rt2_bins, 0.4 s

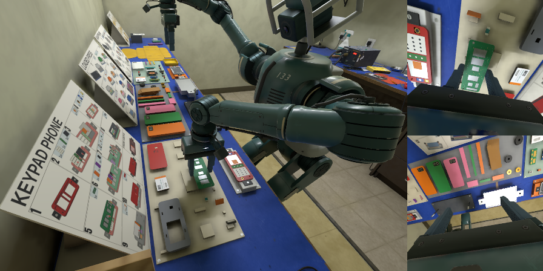R 433 -348 280, 0 0 -100, 0 -100 0, 110. L 440 195 39, 1 -1 -100, 100 1 1, 49. Base. Camera 580 596 480, -27 -76 -59, -95 30 5

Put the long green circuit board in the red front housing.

0 128 128 128 128 128 128 0 65 124 133 128 128 128 147 128 128 128
